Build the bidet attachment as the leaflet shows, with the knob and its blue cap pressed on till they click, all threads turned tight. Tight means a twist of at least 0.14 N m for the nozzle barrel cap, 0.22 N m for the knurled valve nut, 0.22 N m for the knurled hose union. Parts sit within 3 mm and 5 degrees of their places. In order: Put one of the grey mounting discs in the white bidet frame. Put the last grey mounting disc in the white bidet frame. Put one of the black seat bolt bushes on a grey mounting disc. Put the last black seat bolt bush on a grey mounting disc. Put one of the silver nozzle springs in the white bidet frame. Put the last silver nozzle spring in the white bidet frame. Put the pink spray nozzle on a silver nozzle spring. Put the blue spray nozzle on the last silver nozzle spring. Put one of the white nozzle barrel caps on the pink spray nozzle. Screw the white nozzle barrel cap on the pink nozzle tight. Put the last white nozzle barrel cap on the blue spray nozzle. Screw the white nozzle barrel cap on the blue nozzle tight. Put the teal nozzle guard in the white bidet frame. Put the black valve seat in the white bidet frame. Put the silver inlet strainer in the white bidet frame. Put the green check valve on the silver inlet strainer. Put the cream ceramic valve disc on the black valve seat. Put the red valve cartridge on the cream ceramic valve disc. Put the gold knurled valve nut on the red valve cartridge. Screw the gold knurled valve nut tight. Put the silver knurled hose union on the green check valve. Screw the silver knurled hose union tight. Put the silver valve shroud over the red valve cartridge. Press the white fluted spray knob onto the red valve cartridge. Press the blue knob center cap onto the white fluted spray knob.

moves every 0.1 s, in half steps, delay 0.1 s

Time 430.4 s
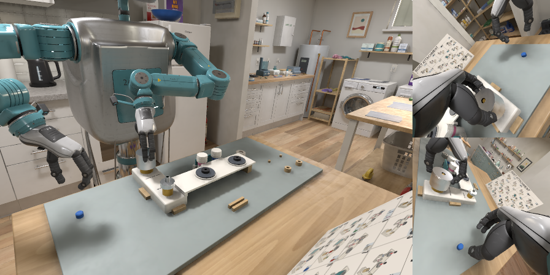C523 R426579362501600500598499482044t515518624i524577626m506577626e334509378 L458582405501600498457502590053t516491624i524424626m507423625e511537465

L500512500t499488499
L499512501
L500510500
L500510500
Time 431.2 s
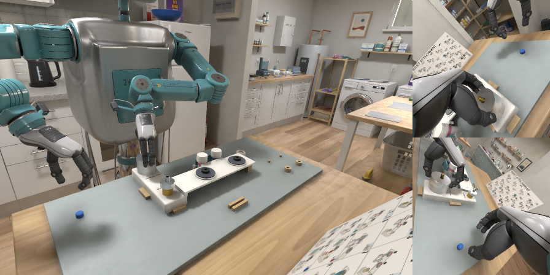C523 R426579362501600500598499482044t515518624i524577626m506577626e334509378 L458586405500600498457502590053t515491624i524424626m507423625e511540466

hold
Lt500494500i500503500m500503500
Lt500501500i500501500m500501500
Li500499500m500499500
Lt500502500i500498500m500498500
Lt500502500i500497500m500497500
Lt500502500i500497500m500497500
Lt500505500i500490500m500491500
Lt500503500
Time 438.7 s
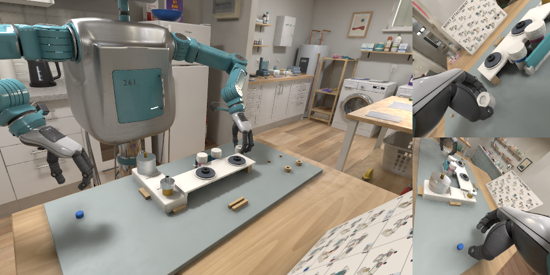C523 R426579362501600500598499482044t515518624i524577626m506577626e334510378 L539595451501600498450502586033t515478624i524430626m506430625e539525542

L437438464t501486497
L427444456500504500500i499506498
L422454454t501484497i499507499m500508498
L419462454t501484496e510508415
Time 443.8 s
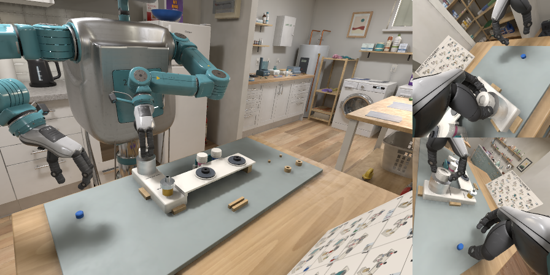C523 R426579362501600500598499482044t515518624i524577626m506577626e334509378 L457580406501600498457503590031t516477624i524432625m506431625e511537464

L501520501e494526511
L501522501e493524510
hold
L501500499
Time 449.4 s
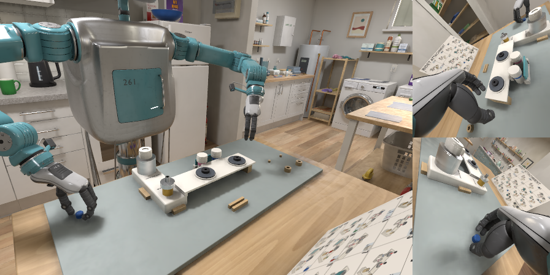C523 R426602362503600499599497483030t515524624i524569625m506569626e342514372 L542575439500600499508501600048t515485624i524422625m507422625e542521535

hold
Rt500503500i500497500m500497500
Rt500505500i500495500m500494500
Ri500495500
Rt500505500i500495500m500494500
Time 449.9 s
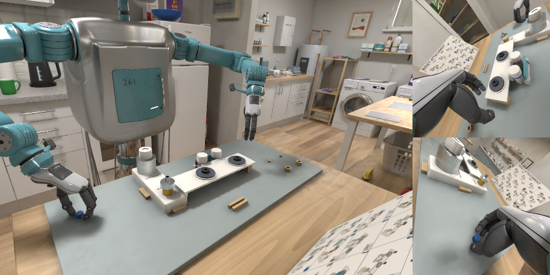C523 R426602362503600499599496483023t515527624i524566625m506565626e342514372 L542575439500600498508502600048t515485624i524422625m507422625e542521535

Rt500504500i500495500m500494500
Rt500504500i500495500m500494500
Rt500504500i500495500m500494500
Rt500499500i500494500m500499499
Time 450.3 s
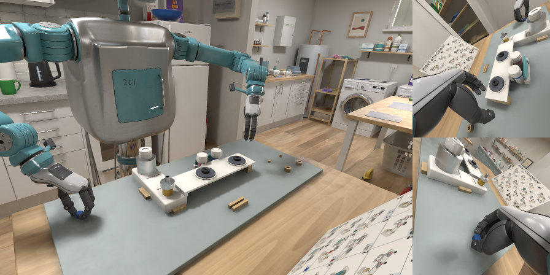C523 R426602362503600499599496483013t516531625i524560626m506559626e342514372 L542575439500600498508501600048t515485624i524422625m507422625e542521535

Ri500494500
Rt500505498i499499499m500497498
Rt500510498i499500499m500495499
Rt500507499m500496500
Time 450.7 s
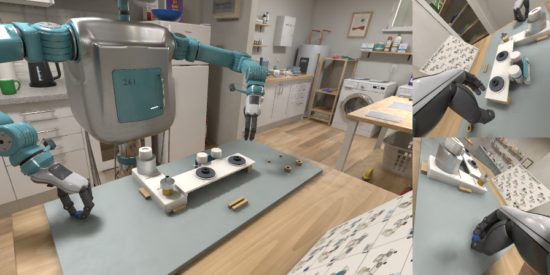C523 R426602362503600499599496483012t515530624i524557626m507557625e342514372 L542575439500600498508502600048t515485624i524422625m507422625e542521535

R500498500m500497499
R500488500500498500500i500498499
R500474500500494500500t500506498
R503454506500488500500
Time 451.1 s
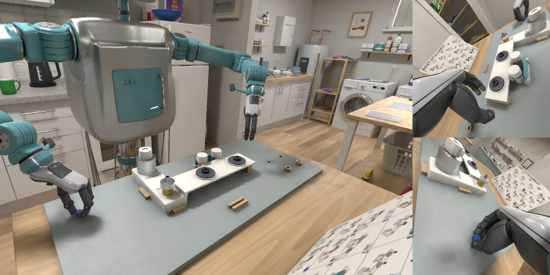C523 R426600362503600499599496484011t515531625i524558625m507557626e341513372 L542575439500600499508501600048t515485624i524422625m507422625e542521535

R510440513500482500500
R519428529501474499500m499496499
R530424543501468499500m499496498
R539430554500468500500t500507498i499497499m499495498
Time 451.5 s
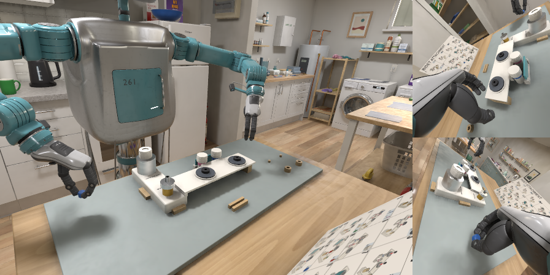C523 R428589365504600500600496497011t515532624i524558625m507557626e338511374 L542575439500600498508502600048t515485624i524422625m507422625e542521535

R546442564500468500500
R550452569501468501500
R553458572501468501500e554488464
R554466576500468500500
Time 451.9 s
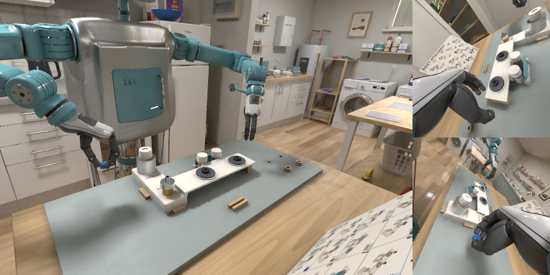C523 R439574380503600501597496524011t516532624i524558625m506557625e343510371 L542575439500600499508501600048t515485624i524422625m507422625e542521535

R555474577500468500500
R555484580501468499500
R557490579501468499500
R547502566501474499500
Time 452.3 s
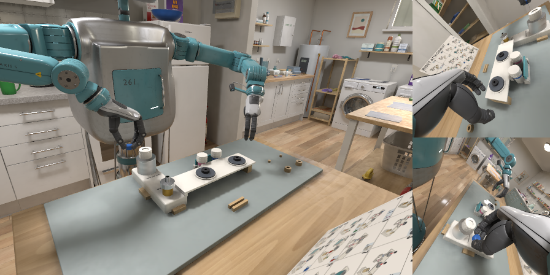C523 R451569397503600501588496547011t516532624i524558625m506557625e360508363 L542575439500600499508501600048t515485624i524422625m507422625e542521535

R533512549500480500500
R518518527500488500500
R506516509
R500510500
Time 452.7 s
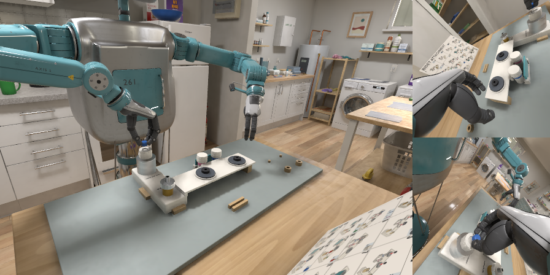C523 R458572406503600502581497558011t516532624i524558625m506557625e374509359 L542575439500600499508501600048t515485624i524422625m507422625e542521535

R500504500501500499500
hold
hold
hold
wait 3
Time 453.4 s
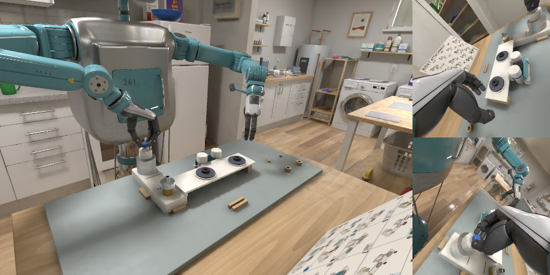C523 R458573406503600502581496558011t516532624i524558625m506557625e374510359 L542575439500600498508501600048t515485624i524422625m507422625e542521535

R500504500
R500508500
R500510500
R500508500e501494499
R500506500e503498500
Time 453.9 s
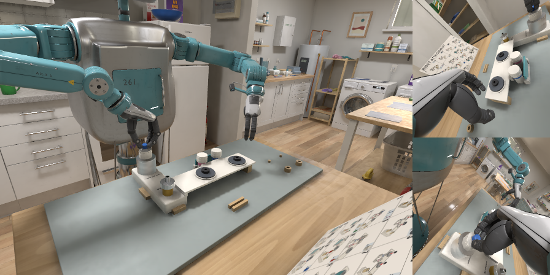C523 R457574406503600502581496558011t516532624i524558625m506557625e375510359 L542575439500600498508501600048t515485624i524422625m507422625e542521535

Re500502500
R500502500
hold
hold
Rt500503500i500499500m500497499
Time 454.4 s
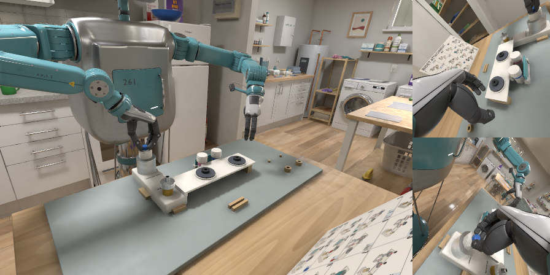C523 R458575406503600502581496558011t516532624i524558625m506557625e375510359 L542575439500600499508501600048t515485624i524422625m507422625e542521535

Rt500501500i500499500m500499500
Rt500499500i500501500m500501500
Rt500499500i500502500m500502500
Rt500498500i500503500m500503500
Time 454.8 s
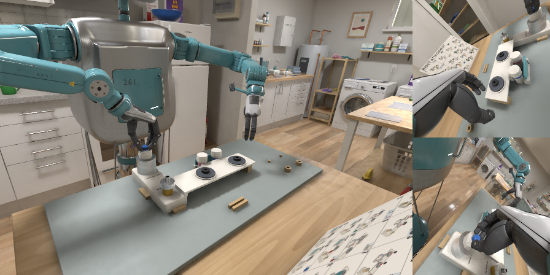C523 R458575406503600502581496558012t515531625i524559625m506557626e375510359 L542575439500600498508501600048t515485624i524422625m507422625e542521535

Rt500497500i500503500m500503500
Rt500495500i500506500m500508500
Rt500498500
hold
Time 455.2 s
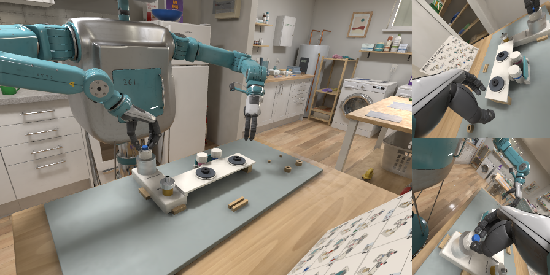C523 R457575406503600502581496558022t515527625i524564625m506564626e375510359 L542575439500600498508502600048t515485624i524422625m507422625e542521535

hold
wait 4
R500498500
R500494500
R500488500
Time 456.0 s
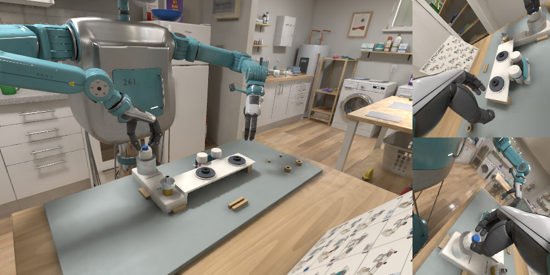C523 R457575406503600502581496558025t515527625i524566625m506567626e375510359 L542575439500600498508501600048t515485624i524422625m507422625e542521535

R500484500
R500484500
R500488500
R500494500
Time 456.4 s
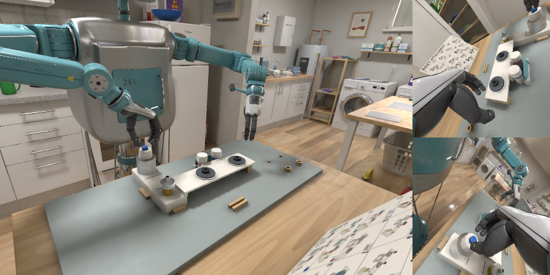C523 R458572406504600502581496558025t515527625i524566625m506567626e374509359 L542575439500600498508502600048t515485624i524422625m507422625e542521535

hold
hold
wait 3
R507500504499500501500
R514500512497500503500
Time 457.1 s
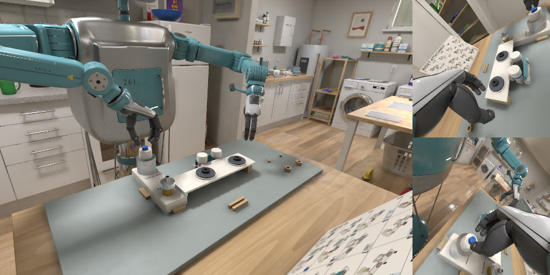C523 R458571406503600502581496558025t515527625i524566625m506567626e374509359 L542575439500600498508501600048t515485624i524422625m507422625e542521535

R521500516497500503500
R521502516497500503500
R515504510499500504500
R508506506
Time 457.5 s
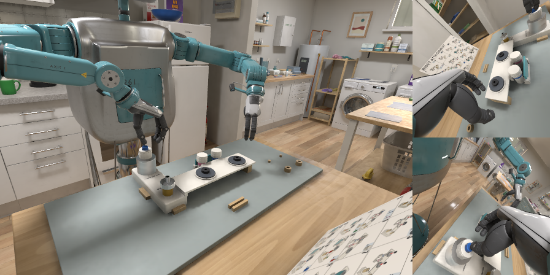C523 R462571409501600500581499558025t515527625i524566625m506567626e381508359 L542575439500600499508501600048t515485624i524422625m507422625e542521535

hold
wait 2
R500502500
R500504500
R500506500
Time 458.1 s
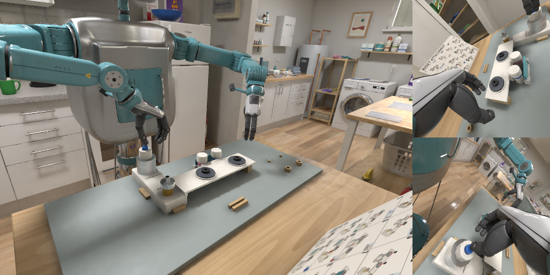C523 R462572410500600500581500558025t515527625i524566625m506567626e383509358 L542575439500600498508502600048t515485624i524422625m507422625e542521535

R500508500
R500510500
R500512500
R499514499e503498500
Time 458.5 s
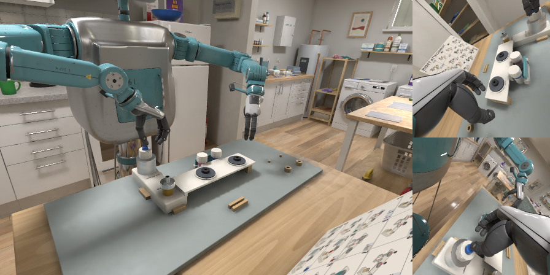C523 R462573410500600500581500558024t516527624i524566625m506567626e383509358 L542575439500600498508502600048t515485624i524422625m507422625e542521535

R499516499t499500500e503500500
R501500499
R499500499
hold
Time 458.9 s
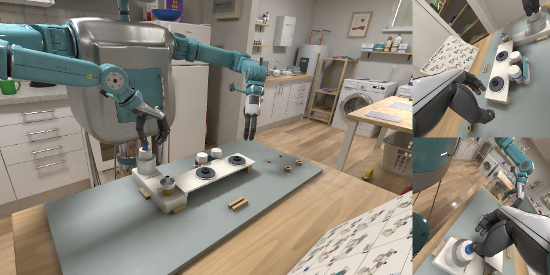C523 R462573410500600500581500558024t515527624i524566625m506567626e384508358 L542575439500600498508502600048t515485624i524422625m507422625e542521535

hold
Rt501499500
hold
Ri500501500
R499488499t501492500i500507500m500506500
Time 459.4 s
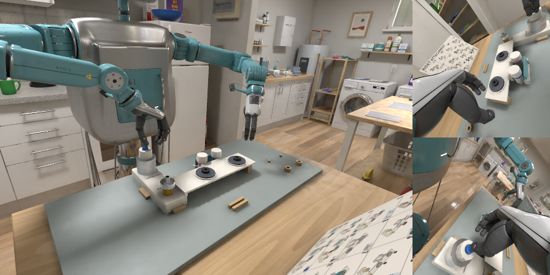C523 R462573410500600500581500558024t514527624i524566625m506567626e384508358 L542575439500600498508502600048t515485624i524422625m507422625e542521535

R497470497500502500500t502485500i500512500m500512500
R492462477500508500500t500482500i500516500m500516500
R481464452500514500500t500488500
R470472429500520500500
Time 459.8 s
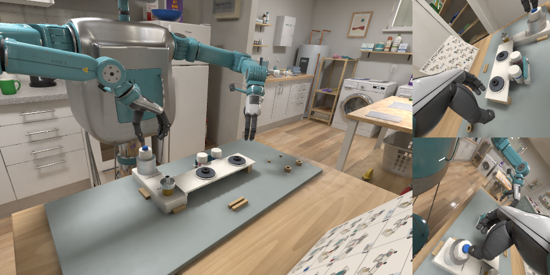C523 R461568408500600500583500556047t516515624i524577626m506578626e381506359 L542575439500600498508502600048t515485624i524422625m507422625e542521535

R465478415499522499500
R462486409500522500500
R462490409501524499500
R463494410500524500500
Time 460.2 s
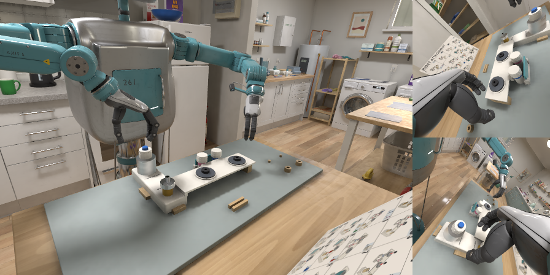C523 R454563390501600500591499542060t515509624i524584625m506584626e364505361 L542575439500600498508502600048t515485624i524422625m507422625e542521535

R462500409500524500500
R464506417500522500500
R470510429500518500500
R480514450500514500500
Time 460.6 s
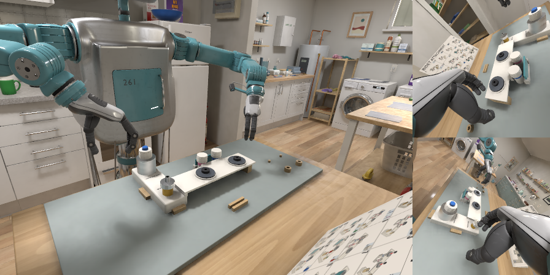C523 R446563371502600501597498526060t515509624i524584625m506584626e351507366 L542575439500600498508502600048t515485624i524422625m507422625e542521535

R488518470499510501500
R493514484
hold
R500500500499500499500
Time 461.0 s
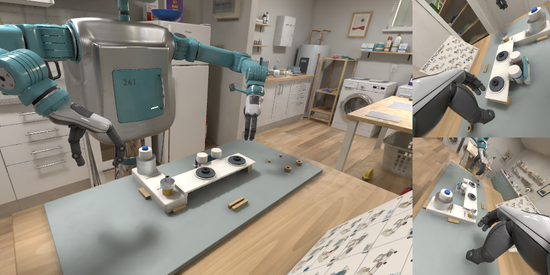C523 R442566363501600500598499518060t515509624i524584625m506584626e349508367 L542575439500600498508501600048t515485624i524422625m507422625e542521535

hold
hold
hold
hold
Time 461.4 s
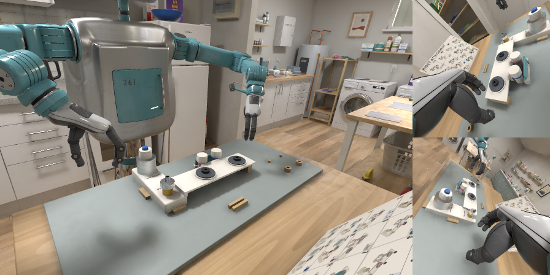C523 R442566363502600500598498518060t515509624i524584625m506584626e348508368 L542575439500600498508502600048t515485624i524422625m507422625e542521535

hold
hold
hold
hold
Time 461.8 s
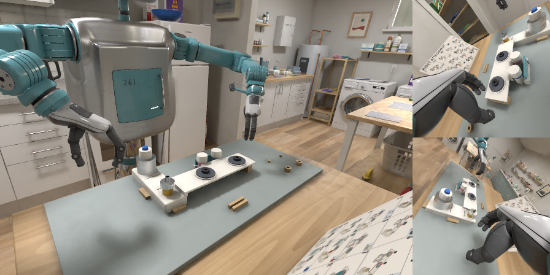C523 R442566363502600500598498518060t515509624i524584625m506584626e348508368 L542575439500600498508502600048t515485624i524422625m507422625e542521535

hold
hold
hold
hold
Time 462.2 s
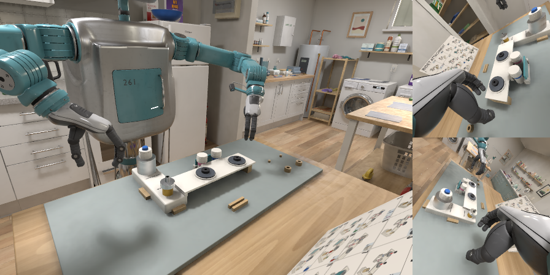C523 R442566363502600500598498518060t515509624i524584625m506584626e348508368 L542575439500600498508502600048t515485624i524422625m507422625e542521535

done
